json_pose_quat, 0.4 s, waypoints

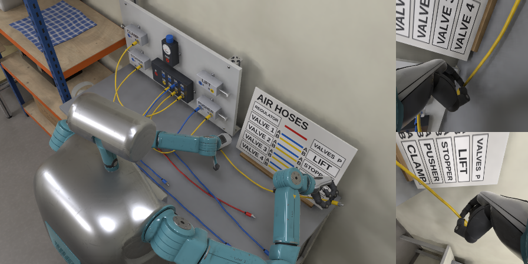R 557 -466 211, 7 -71 -71, 100 4 7, 0, tips 17 37 107, 19 54 108, 7 45 63. L 580 53 28, 13 45 -88, -98 16 -7, 0, tips 17 -35 106, 19 -51 108, 6 -44 64. Base. Camera -200 -591 1337, 46 45 -77, 70 -72 0
{"right": {"position": [0.557, -0.466, 0.211], "rotation": [0.296, 0.650, 0.656, -0.244], "gripper": 0.000, "thumb": [0.017, 0.037, 0.107], "index": [0.019, 0.054, 0.108], "middle": [0.007, 0.045, 0.063]}, "left": {"position": [0.580, 0.053, 0.028], "rotation": [0.205, -0.634, 0.734, 0.131], "gripper": 0.000, "thumb": [0.017, -0.035, 0.106], "index": [0.019, -0.051, 0.108], "middle": [0.006, -0.044, 0.064]}, "base": [0.000, 0.000, 0.000]}

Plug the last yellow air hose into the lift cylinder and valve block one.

{"right": {"thumb": [0.018, 0.042, 0.104], "index": [0.020, 0.049, 0.105]}, "left": {"position": [0.575, 0.053, 0.031], "rotation": [0.205, -0.635, 0.733, 0.134], "thumb": [0.019, -0.040, 0.104], "index": [0.020, -0.047, 0.105], "middle": [0.006, -0.045, 0.064]}}
